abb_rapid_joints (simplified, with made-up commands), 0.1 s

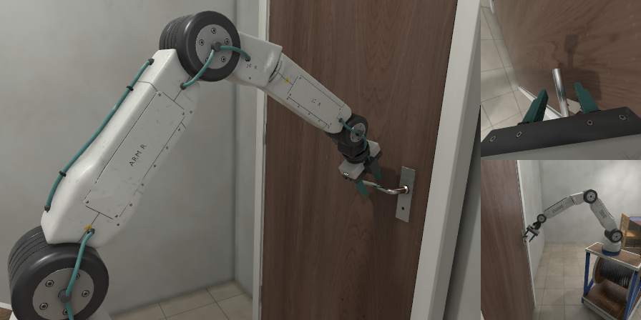R joints 39 31 88 10 22 -96, 864 -518 1024, 54 -35 -77, 57 -53 63, 52. Camera -164 -449 1337, 93 28 -25, 29 -96 1
MoveAbsJ [38.9,31.0,87.8,10.2,21.9,-96.3], v10, fine, tool0;
g_MoveTo 52.4;

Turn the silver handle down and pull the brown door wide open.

MoveAbsJ [38.6,33.1,86.5,9.7,20.8,-95.9], v150, fine, tool0;
g_MoveTo 12.4;
